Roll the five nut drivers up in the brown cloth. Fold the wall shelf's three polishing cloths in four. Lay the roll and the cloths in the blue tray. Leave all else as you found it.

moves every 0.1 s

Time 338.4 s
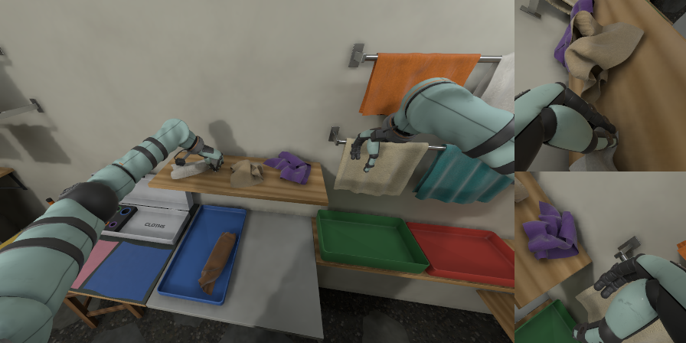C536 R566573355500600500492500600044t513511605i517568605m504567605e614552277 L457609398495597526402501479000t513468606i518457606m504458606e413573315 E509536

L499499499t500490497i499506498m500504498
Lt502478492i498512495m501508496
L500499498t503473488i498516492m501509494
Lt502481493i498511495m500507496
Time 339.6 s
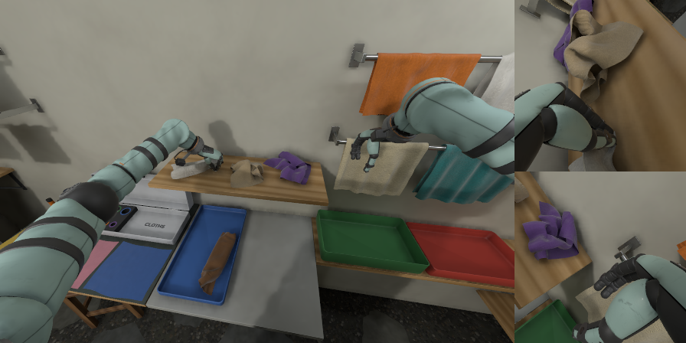C536 R566573355500600500492500600044t513511605i517568605m504567605e614552277 L457609398495597526402501479000t512466605i514458605m502459606e414573315 E509536

L500499498t503480493i502513495
Lt503478491i502515494m502507496
Lt503476490i500516493m502508496
Lt502482492i498511494m501507496
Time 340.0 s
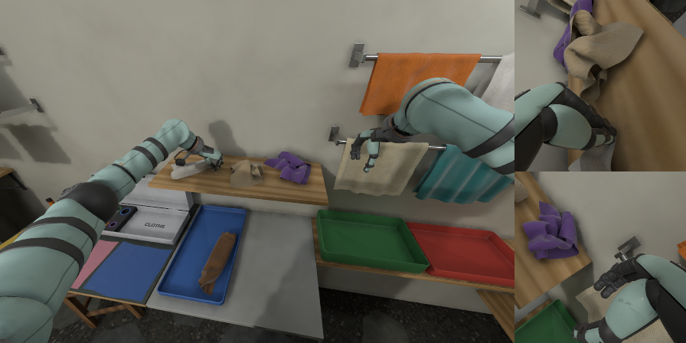C536 R566573355500600500492500600044t513511605i517568605m504567605e614552277 L457609398495597525402501479000t512463605i518461604m504460606e413573315 E509536

Lt502485494i498509496m500506497
Lt503482493i498510495m501507496
Lt504481492i498512494m502507496
hold
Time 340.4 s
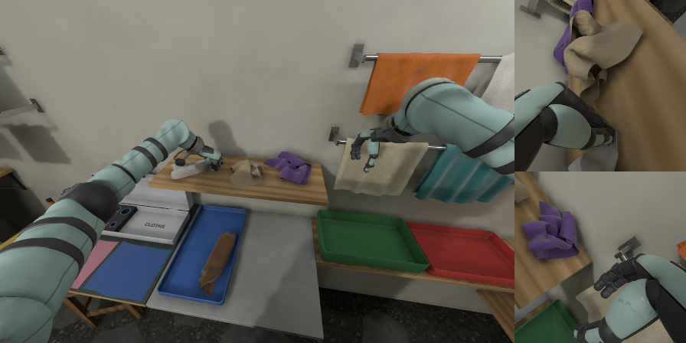C536 R566573355500600500492500600044t513511605i517568605m504567605e614552277 L457609398495597526402501479000t511462605i517460605m504459606e413573315 E509536

Lt504479491i500515493m501508496
Lt505476489i498515492m501510495
L499496498t505474487i497517491m500511494
L499491498t505473486
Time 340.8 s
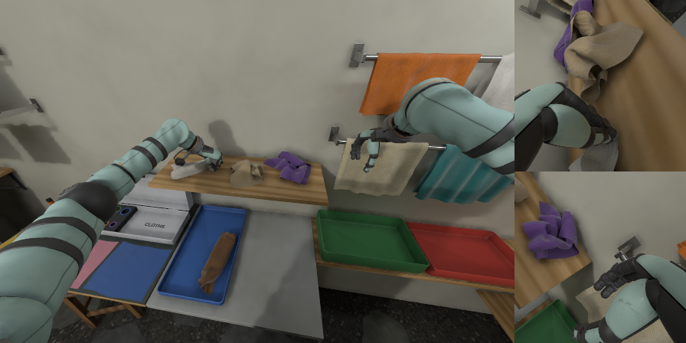C536 R566573355500600500492500600044t513511605i517568605m504567605e614552277 L456608397495597525402501479000t510461604i518462604m502459606e413572315 E509536

L498487497t505480491i498512494m502509495
L498485496t504487495i499507497m502507497
L498485496
L498486496500500501500
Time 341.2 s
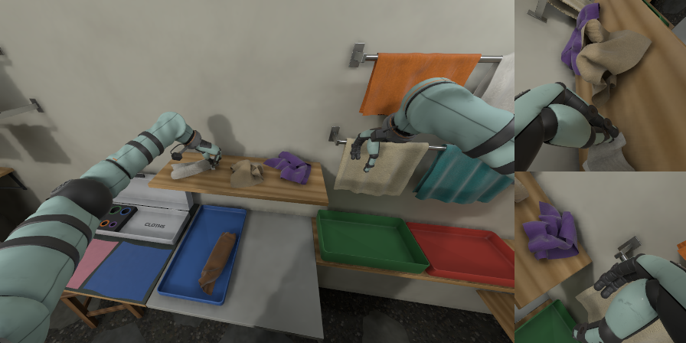C536 R566573355500600500492500600044t513511605i517568605m504567605e614552277 L456603396495597526402500479000t512461604i520463604m504459607e412570315 E509536

L498488497i496506497
Lm500508496
L500497498
Li500508496
hold
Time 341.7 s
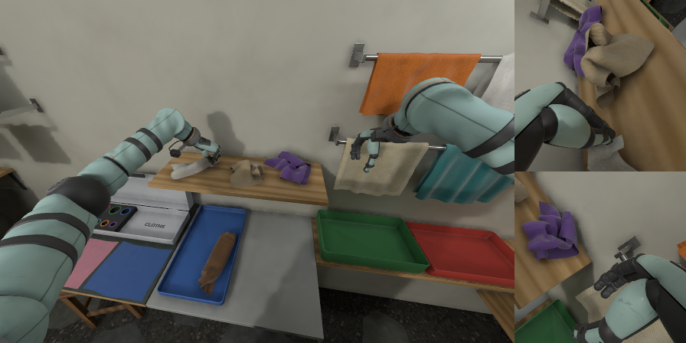C536 R566573355500600500492500600044t513511605i517568605m504567605e614552277 L455601396494597525402500479000t509462604i516462604m502459607e411569315 E509536

hold
Lt504486495
hold
L499499498
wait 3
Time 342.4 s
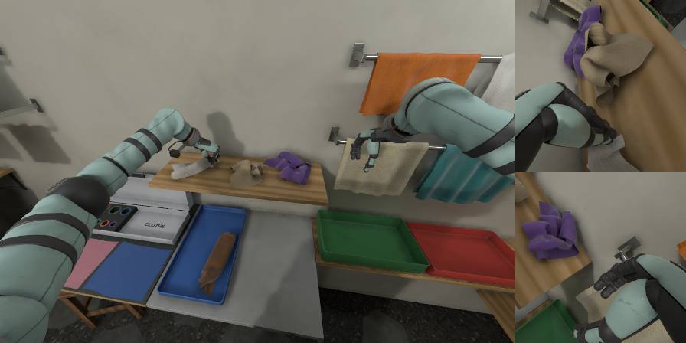C536 R566573355500600500492500600044t513511605i517568605m504567605e614552277 L455601396494597525402500479000t510462604i517463604m502459607e411569315 E509536

L499491497500498500500
L498483496499497499500
L498475494498496499500
L498469491498494499500
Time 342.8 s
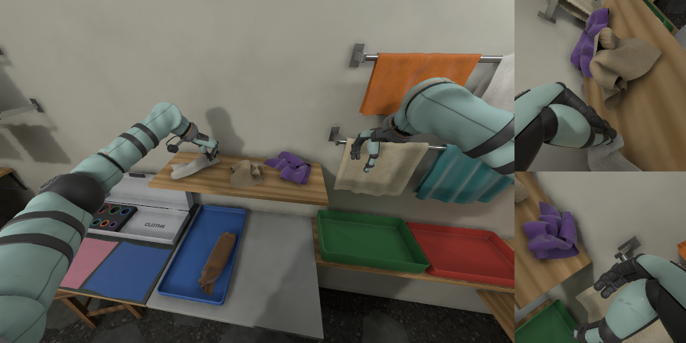C536 R566573355500600500492500600044t513511605i517568605m504567605e614552277 L455596395494597524403500476000t510462604i517463604m502459607e409566314 E509536

L498466488497493499500
L498465486497493499500
L498468485497493499500
L498471484497493499500t504485494i499508496m502507496
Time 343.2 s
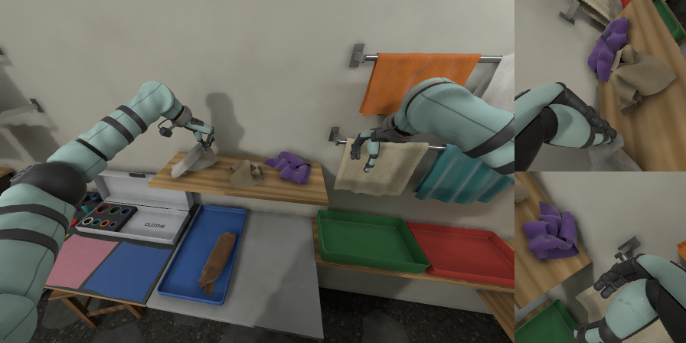C536 R566573355500600500492500600044t513511605i517568605m504567605e614552277 L454582390493598520406500466000t510461604i517463604m502459607e404559312 E509536

L499476482497493499500t504486495i499507497
L500480480497493498500t504483493i499509495m501508495
L503482476497492498500t504480491i499511494m500510494
L507483472497492498500t505478490i498513493m501511494
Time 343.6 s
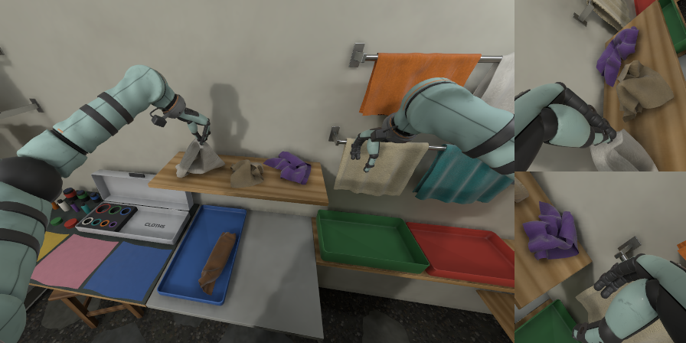C536 R566573355500600500492500600044t513511605i517568605m504567605e614552277 L454571381493599514411501453000t510460604i517463604m503458607e398554309 E509536

L512485469497493498500t505476488i498514492m501512493
L515487467497493498500t505473486i497516491m499515491
L517488466497492498500t506472485
L519490466497492498500m501515491
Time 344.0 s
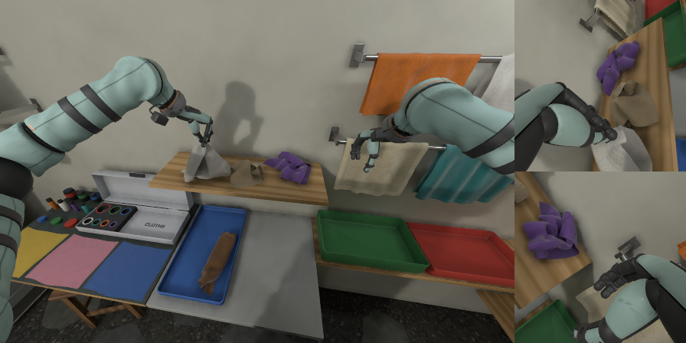C536 R566573355500600500492500600044t513511605i517568605m504567605e614552277 L460566367494599510418501443000t510459604i518465603m503457608e393549304 E509536

L520493468497493498500
L519495470497493498500
L519498473497492498500
L520500474497492498500
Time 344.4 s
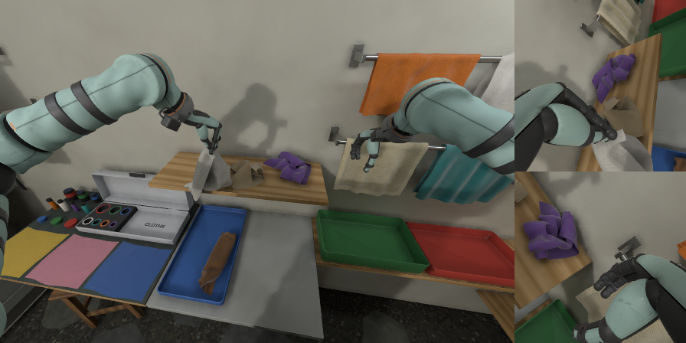C536 R566573355500600500492500600044t513511605i517568605m504567605e614552278 L469564354496600505425501434000t510458604i518465603m503457608e392545303 E509536

L521504475498493499500
L522506475498493499500
L524508476498493498500
L524510477499493498500
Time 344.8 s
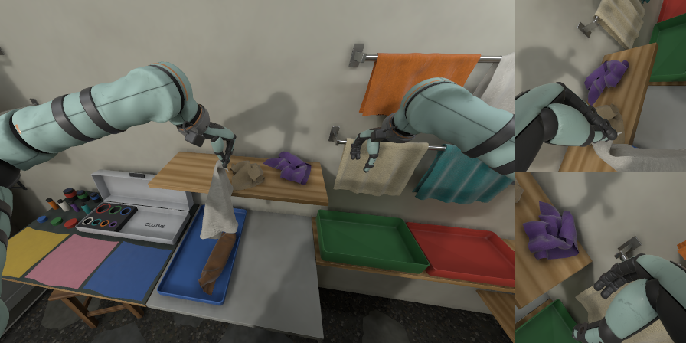C536 R566573355500600500492500600044t513511605i517568605m504567605e614552278 L477567344497600502432500426000t510458603i518464603m503457608e395542305 E509536

L523511479499493498500
L521511481498493498500
L517509486499495499500
L512507490499497499500
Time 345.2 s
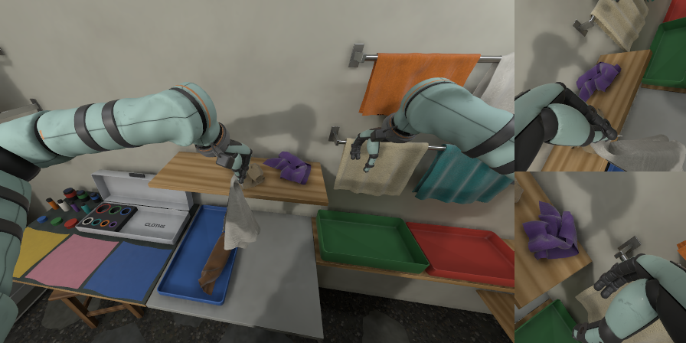C536 R566573355500600500492500600044t513511605i517568605m504567605e614552278 L487572336500600500441500419000t510458603i518464603m503457608e401541309 E509536

L506503494t505477488i497513492m501514492
Lt504485493i498508496m501511494
Lt504490496i499505497m501510495
hold
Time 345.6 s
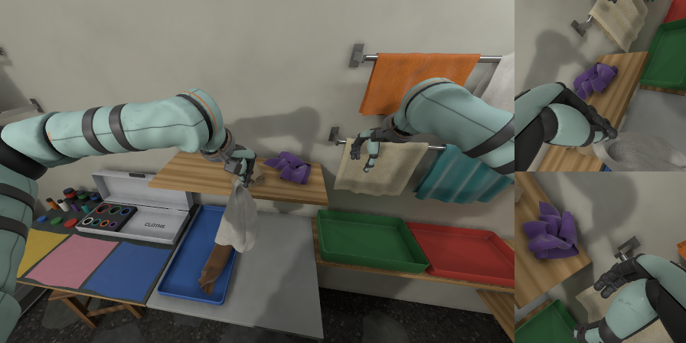C536 R566573355499600500492500600044t513511605i517568605m504567605e614552277 L490574334500600500442500419000t511458604i518463604m504456608e402541309 E509536

hold
hold
hold
hold
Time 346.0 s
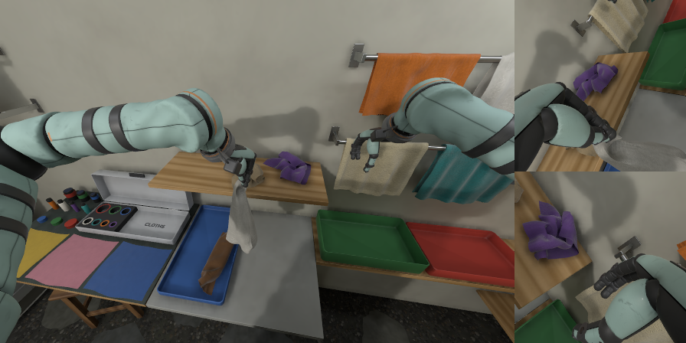C536 R566573355500600500492500600044t513511605i517568605m504567605e614552277 L490574334501600500442500419000t510459604i517463604m504457608e402541309 E509536

hold
hold
hold
hold
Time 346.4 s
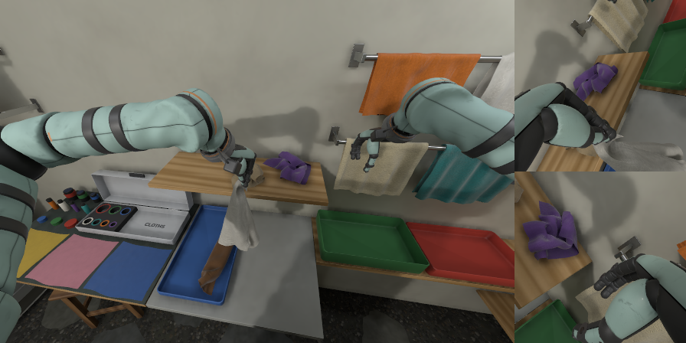C536 R566573355500600500492500600044t513511605i517568605m504567605e614552277 L490574334500600500442500419000t510459604i517462604m504457608e402541309 E509536

hold
hold
hold
hold
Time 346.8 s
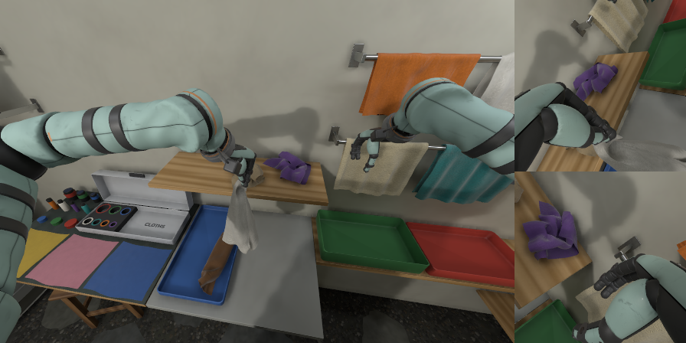C536 R566573355500600500492500600044t513511605i517568605m504567605e614552277 L490574334500600500442500419000t510459604i517462604m504457608e402541309 E509536

hold
hold
hold
hold
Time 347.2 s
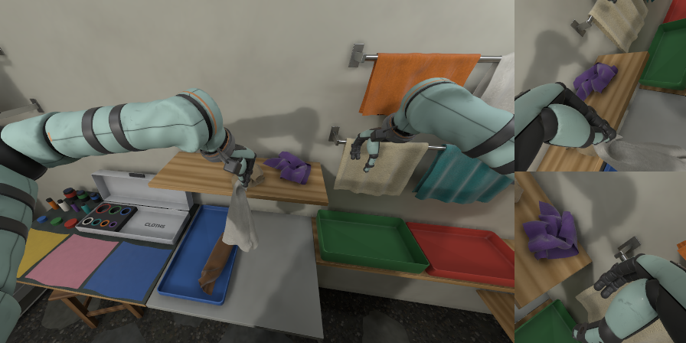C536 R566573355500600500492500600044t513511605i517568605m504567605e614552277 L490574334500600500442500419000t510459604i517462604m504457608e402541309 E509536

hold
hold
hold
hold
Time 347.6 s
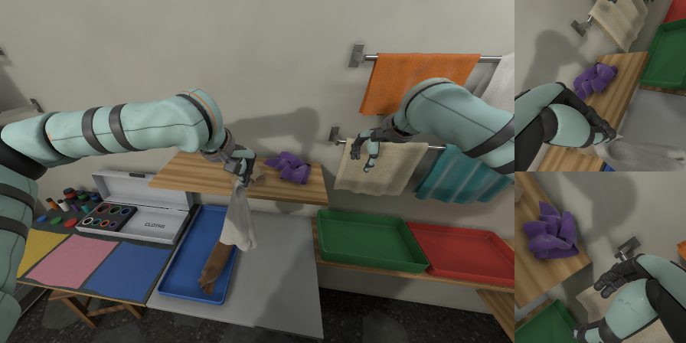C536 R566573355500600500492500600044t513511605i517568605m504567605e614552277 L490574334500600500442500419000t510459604i517462604m504457608e402541309 E509536

hold
hold
hold
hold
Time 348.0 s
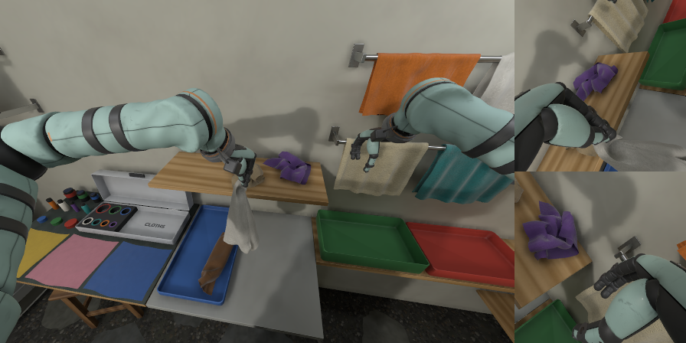C536 R566573355500600500492500600044t513511605i517568605m504567605e614552277 L490574334500600500442500419000t510459604i517463604m504457608e402541309 E509536

hold
hold
hold
hold
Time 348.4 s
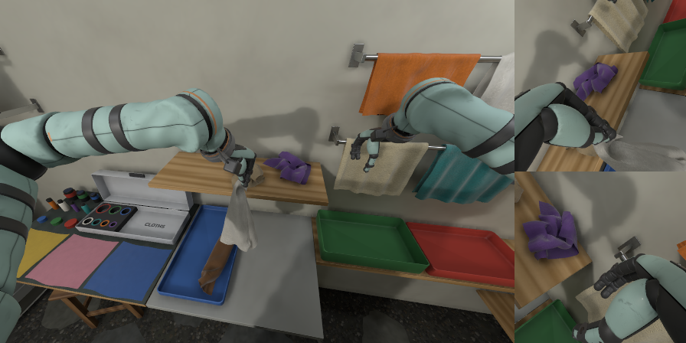C536 R566573355500600500492500600044t513511605i517568605m504567605e614552277 L490574334500600500442500419000t510459604i517463604m504457608e402541309 E509536

hold
hold
hold
hold
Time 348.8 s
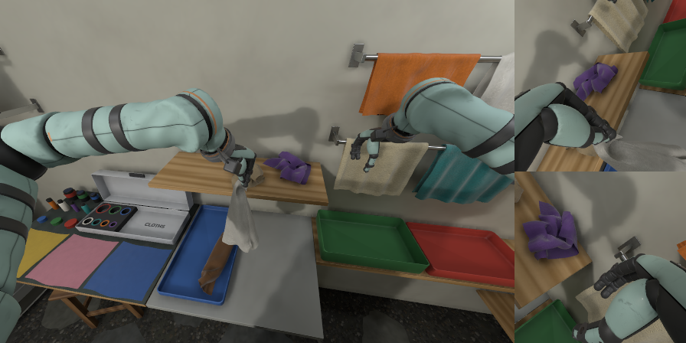C536 R566573355500600500492500600044t513511605i517568605m504567605e614552277 L490574334500600500442500419000t510459604i517463604m504457608e402541309 E509536

hold
hold
hold
hold
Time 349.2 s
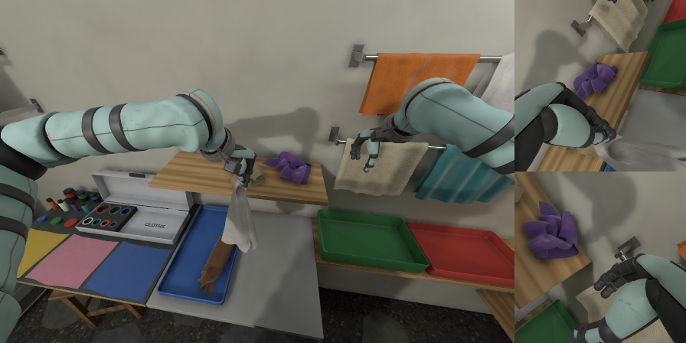C536 R566573355500600500492500600044t513511605i517568605m504567605e614552277 L490574334500600500442500419000t510459604i517463604m504457608e402541309 E509536

hold
hold
hold
hold
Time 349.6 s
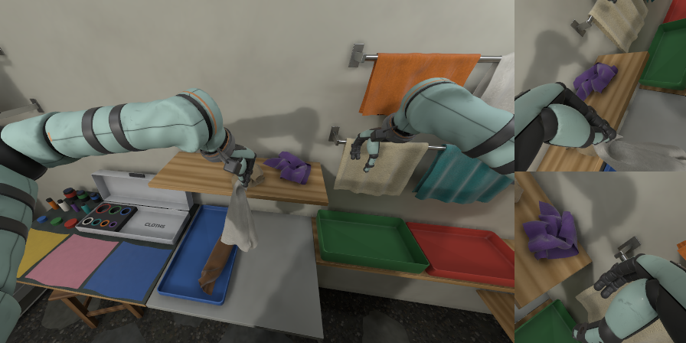C536 R566573355500600500492500600044t513511605i517568605m504567605e614552277 L490574334500600500442500419000t510459604i517463604m504457608e402541309 E509536

hold
hold
hold
hold
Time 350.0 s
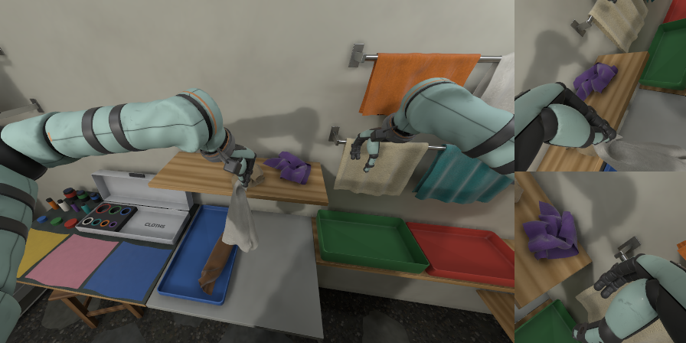C536 R566573355500600500492500600044t513511605i517568605m504567605e614552277 L490574334500600500442500419000t510459604i517463604m504457608e402541309 E509536

hold
hold
hold
hold
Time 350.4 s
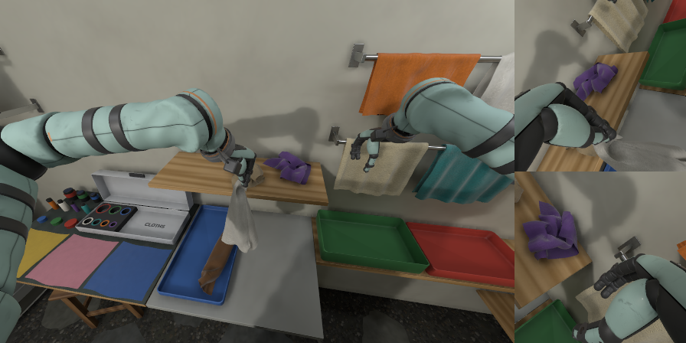C536 R566573355500600500492500600044t513511605i517568605m504567605e614552277 L490574334500600500442500419000t510459604i517463604m504457608e402541309 E509536

hold
hold
hold
hold
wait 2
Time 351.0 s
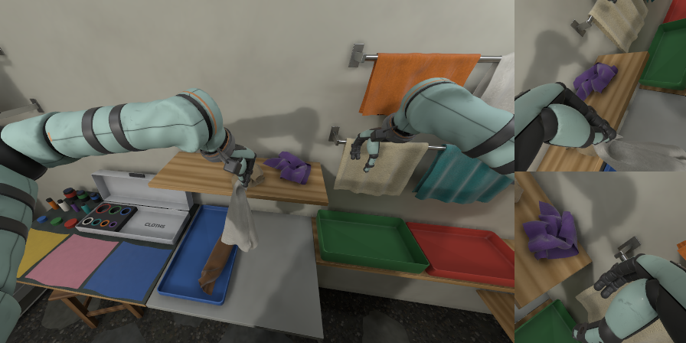C536 R566573355500600500492500600044t513511605i517568605m504567605e614552277 L490574334500600500442500419000t510459604i517463604m504457608e402541309 E509536

hold
hold
hold
hold
R498501494500500502500t500497500i500503500m500503500 L499498499500501500500
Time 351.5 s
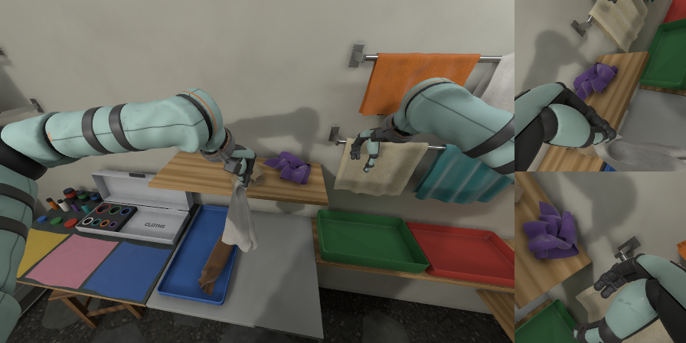C536 R566573355500600500492500600044t513511605i517568605m504567605e614552277 L490574334500600500442500419000t510459604i517463604m504457608e402541309 E509536

R497504489500500505500 L499498499500503500500
R496507485499500508500t500498500 L499499498501506500500
R493509481499500510500 L499498498501508500500
R492512478499500512500 L498498499500508500500
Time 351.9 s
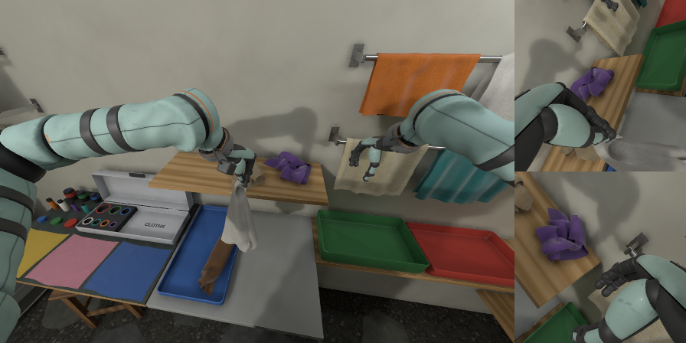C536 R564577349488599500492499600049t513508605i518571605m504570605e618555272 L489574334500600500435500424000t510459604i517463604m504456608e401542309 E509536

R491515477499500514500 L498498499500509500500
R490516478498500514500 L498498499500510500500
R489517479498500514500 L498499499500510500500
R489517481499500514500 L498499500500510500500
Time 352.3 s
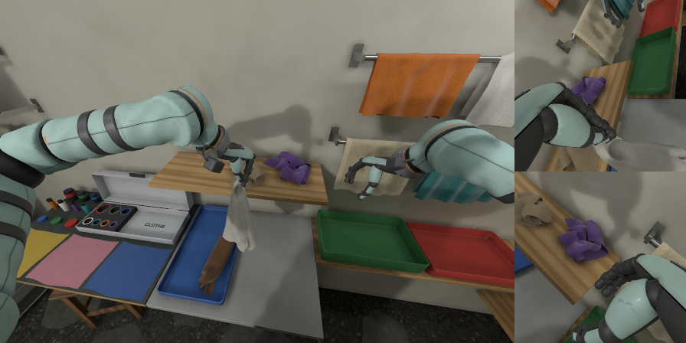C536 R559584339468595498493500600050t513508605i518571605m504570605e624561264 L489574334500600500425500434000t510460604i517463604m504456608e399545308 E509536

R489518482499500514500 L498498499500510500500
R489520484498500514500 L498498499500510500500
R488520485498500514500 L498498499500510500500
R487520486499500514500 L498499499500509500500
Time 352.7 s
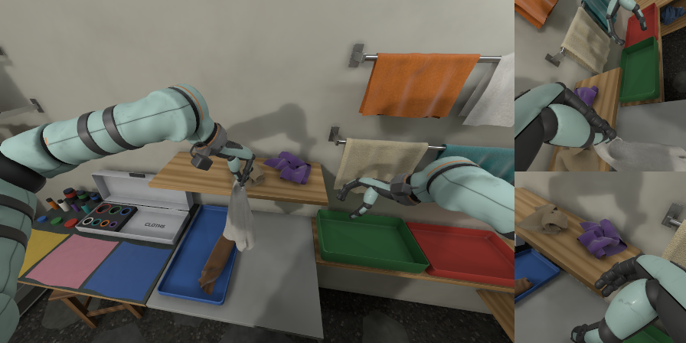C536 R553593332448585496493500600050t513508605i518571605m504570605e626570256 L488573335500600500415500447000t510460604i517463604m504456608e398548308 E509536

R487521486500501514500 L498499499500509500500
R486522487500502514500 L498498499500510500500
R485523488499502513500 L498498499500510500500
R485525488499502513500e494533486 L497498499500510500500
